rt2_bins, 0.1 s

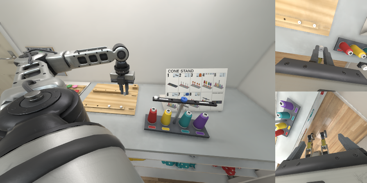R 374 -152 364, 0 0 -100, 0 -100 0, 110. L 300 415 209, 0 1 -100, 67 -74 -1, 16. Base. Head 49 38. Camera 96 66 524, 51 60 -62, 76 -65 0

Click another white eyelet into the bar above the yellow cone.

0 128 128 128 128 128 128 0 139 114 135 128 128 128 255 128 128 128 128 128
